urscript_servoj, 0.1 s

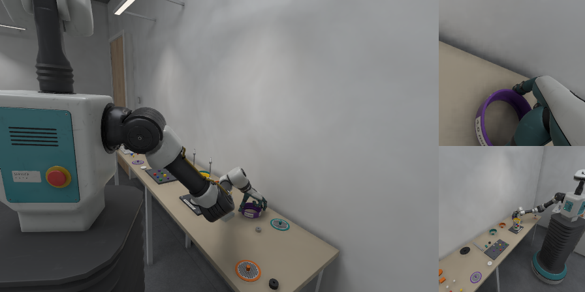R joints 9 39 70 3 -71 76, 395 -626 27, 0 0 -100, 17 -98 0, 96, tips 15 -18 121, 22 108 123, 4 113 124, -10 41 65, -21 39 59. Torso joints 405. Base. Camera -533 -301 609, 96 -14 -26, -12 -99 7
servoj([0.1639, 0.6812, 1.2214, 0.0447, -1.2391, 1.3243])
rq_move(0)
set_thumb([0.015, -0.018, 0.121])
set_index([0.022, 0.108, 0.123])
set_middle([0.004, 0.113, 0.124])
set_ring([-0.010, 0.041, 0.065])
set_little([-0.021, 0.039, 0.059])
set_torso([0.405])
set_base([0.000, 0.000, 0.0000])

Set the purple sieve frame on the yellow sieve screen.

set_thumb([0.015, -0.008, 0.125])
set_index([0.024, 0.106, 0.124])
set_middle([0.007, 0.101, 0.125])
set_little([-0.020, 0.039, 0.059])
set_base([0.000, 0.000, 0.0001])
